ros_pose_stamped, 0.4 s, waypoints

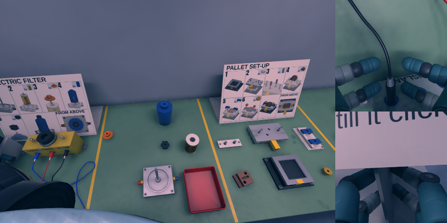R 103 -746 309, 7 -100 -2, -85 -5 -52, 0, tips 19 -9 130, 19 4 131, -19 7 131, -19 -5 131. L 115 751 39, -20 24 -95, -33 90 29, 23, tips 19 20 109, 19 -20 109, -19 -21 109, -19 20 109. Base. Camera 122 21 664, 60 17 -79, 28 -96 0
right_pose: {position: {x: 0.1031, y: -0.7460, z: 0.3094}, orientation: {x: 0.370, y: -0.610, z: 0.622, w: 0.322}}
right_gripper: {position: 0.0000}
right_thumb: {thumb_x: 0.0185, thumb_y: -0.0086, thumb_z: 0.1302}
right_index: {index_x: 0.0186, index_y: 0.0041, index_z: 0.1306}
right_middle: {middle_x: -0.0186, middle_y: 0.0073, middle_z: 0.1306}
right_ring: {ring_x: -0.0186, ring_y: -0.0052, ring_z: 0.1307}
left_pose: {position: {x: 0.1152, y: 0.7511, z: 0.0394}, orientation: {x: 0.179, y: -0.971, z: -0.136, w: 0.080}}
left_gripper: {position: 0.0233}
left_thumb: {thumb_x: 0.0186, thumb_y: 0.0198, thumb_z: 0.1092}
left_index: {index_x: 0.0186, index_y: -0.0197, index_z: 0.1089}
left_middle: {middle_x: -0.0186, middle_y: -0.0206, middle_z: 0.1091}
left_ring: {ring_x: -0.0186, ring_y: 0.0202, ring_z: 0.1092}
base: {forward: 0.0000, left: 0.0000, turn_left: 0.000}

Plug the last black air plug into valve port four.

right_pose: {position: {x: 0.1030, y: -0.7458, z: 0.3103}, orientation: {x: 0.367, y: -0.610, z: 0.625, w: 0.321}}
right_thumb: {thumb_x: 0.0188, thumb_y: 0.0135, thumb_z: 0.1172}
right_index: {index_x: 0.0186, index_y: -0.0228, index_z: 0.1126}
right_middle: {middle_x: -0.0186, middle_y: -0.0260, middle_z: 0.1075}
right_ring: {ring_x: -0.0186, ring_y: 0.0238, ring_z: 0.1107}
left_pose: {position: {x: 0.1140, y: 0.7326, z: 0.0666}, orientation: {x: 0.165, y: -0.975, z: -0.139, w: 0.060}}
left_gripper: {position: 0.0237}
left_thumb: {thumb_x: 0.0186, thumb_y: 0.0204, thumb_z: 0.1097}
left_index: {index_x: 0.0186, index_y: -0.0196, index_z: 0.1087}
left_middle: {middle_x: -0.0186, middle_y: -0.0195, middle_z: 0.1091}
left_ring: {ring_x: -0.0186, ring_y: 0.0207, ring_z: 0.1094}
